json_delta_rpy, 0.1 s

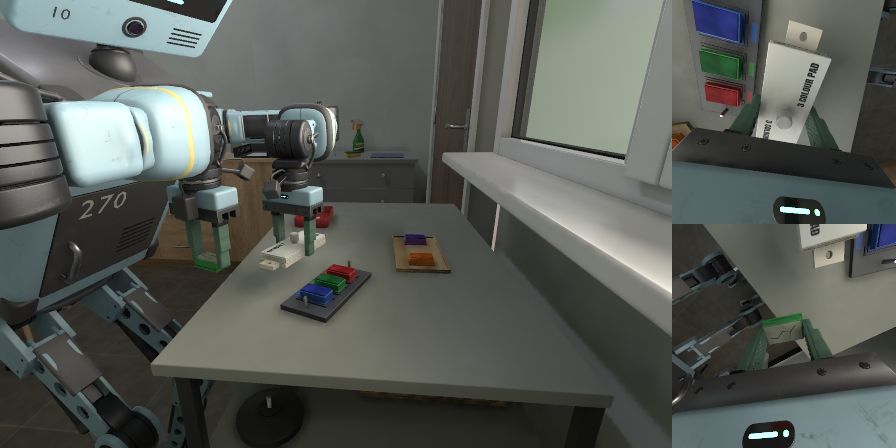R 334 -58 89, -1 1 -100, 98 -21 -1, 49. L 431 76 65, 0 0 -100, -98 21 0, 59. Base. Camera 697 -515 320, -28 91 -31, 96 29 -2

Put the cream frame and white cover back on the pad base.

{"right": {"grip": 0.41}, "left": {"position": {"x": 17.4, "y": -9.1, "z": 0.4}, "rotation": {"roll": -0.2, "pitch": 0.1, "yaw": -0.1}, "grip": 0.41}}
